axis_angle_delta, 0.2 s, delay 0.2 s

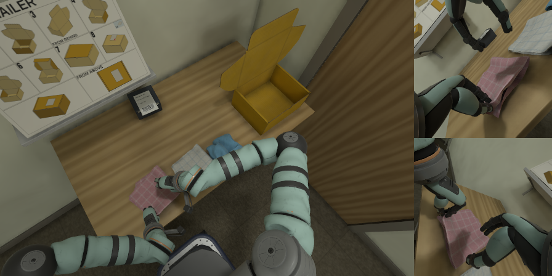R 392 -142 112, 0 0 -100, 79 61 1, 53, tips 13 7 104, 18 72 105, 4 72 105. L 362 -42 42, 13 -1 -99, -99 5 -13, 0, tips 13 -31 105, 18 -42 105, 3 -39 106. Base. Camera 196 -133 897, 32 -28 -91, -60 -80 3

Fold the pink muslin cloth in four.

right position: 0.0 0.0 0.0; gripper: 5.3; thumb: 0.0 0.0 0.0; index: 0.0 0.0 0.0; middle: 0.0 0.0 0.0
left position: -0.9 0.0 -1.2; rotation: 0.00 -0.90 0.43 4.4; thumb: 0.1 -1.6 -0.5; index: -0.1 0.9 -0.4; middle: 0.1 0.6 -0.3
base: 0.0 0.0 0.0
